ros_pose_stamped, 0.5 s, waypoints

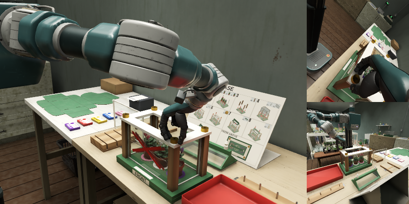R 394 -304 210, 1 0 -100, -13 99 0, 33, tips 15 22 125, 23 71 125, 6 71 125, -10 40 66, -21 39 59. Base. Camera -129 -849 565, 60 74 -30, 78 -63 1
pose: {position: {x: 0.3945, y: -0.3039, z: 0.2100}, orientation: {x: -0.065, y: 0.998, z: 0.000, w: 0.005}}
gripper: {position: 0.0334}
thumb: {thumb_x: 0.0148, thumb_y: 0.0225, thumb_z: 0.1246}
index: {index_x: 0.0232, index_y: 0.0709, index_z: 0.1247}
middle: {middle_x: 0.0058, middle_y: 0.0708, middle_z: 0.1249}
ring: {ring_x: -0.0098, ring_y: 0.0400, ring_z: 0.0661}
little: {little_x: -0.0210, little_y: 0.0386, little_z: 0.0591}
base: {forward: 0.0000, left: 0.0000, turn_left: 0.000}

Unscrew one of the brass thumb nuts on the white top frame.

pose: {position: {x: 0.3948, y: -0.3049, z: 0.2128}, orientation: {x: -0.070, y: 0.998, z: -0.001, w: 0.002}}
gripper: {position: 0.0165}
thumb: {thumb_x: 0.0159, thumb_y: 0.0362, thumb_z: 0.1220}
index: {index_x: 0.0228, index_y: 0.0648, index_z: 0.1244}
middle: {middle_x: 0.0065, middle_y: 0.0646, middle_z: 0.1234}
ring: {ring_x: -0.0098, ring_y: 0.0400, ring_z: 0.0631}
little: {little_x: -0.0200, little_y: 0.0386, little_z: 0.0561}
base: {forward: -0.0002, left: -0.0008, turn_left: -0.001}
